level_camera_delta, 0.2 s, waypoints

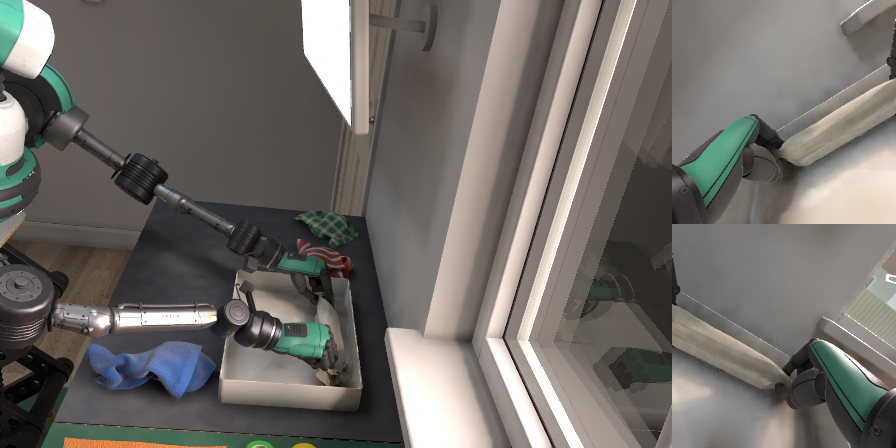R 84 771 974, 47 87 16, 88 -48 5, 0, tips 14 39 123, 17 53 125, 6 45 63, -10 43 56, -22 42 51. L 73 774 1178, 46 88 -11, -89 46 -3, 0, tips 7 -45 121, 17 -55 125, 6 -45 63, -10 -43 56, -22 -42 51. Base. Camera 808, 6 44 90, 99 -13 0

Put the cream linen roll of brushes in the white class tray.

R506504500500500498500t503518493i503483492m500500500r500500500l500500500 L505503501500500498500t511485495i503517492m500500500r500500500l500500500 B500500500
